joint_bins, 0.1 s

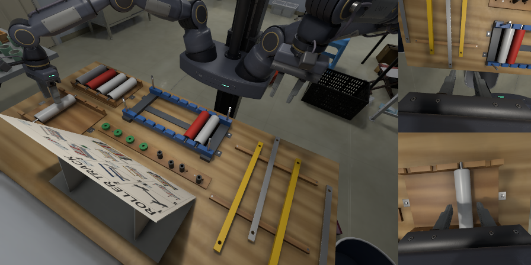R joints 13 64 -29 35 14 66 -30, 671 -450 876, 19 1 -98, 3 -100 -1, 50. L joints 65 37 95 99 -54 97 35, 406 296 1060, 0 0 -100, 2 -100 0, 36. Torso joints 506. Camera 878 279 1372, -57 -27 -77, -50 86 7

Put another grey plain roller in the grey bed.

128 128 128 127 128 128 128 116 128 128 128 128 128 128 128 83 128
